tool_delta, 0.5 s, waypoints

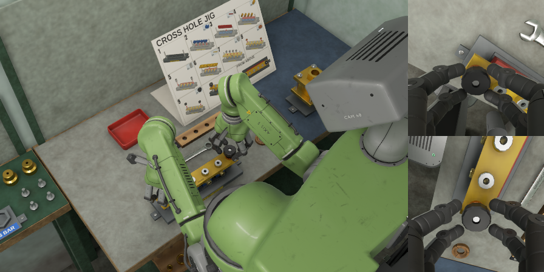R 86 1113 806, 0 100 0, -87 0 49, 32, tips 19 -24 146, 18 24 147, -18 24 146, -18 -24 146. L -100 1112 660, 0 100 0, 36 0 93, 25, tips 19 20 145, 18 -21 145, -18 -19 145, -18 19 145. Base. Camera 1210, 1 79 61, 100 -1 0

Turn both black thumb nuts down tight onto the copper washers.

R500500500500501371501t500500500i500500500m500500500r500499500 L500500500500500370506t499503502i500497502m500496501r500504501 B500500500
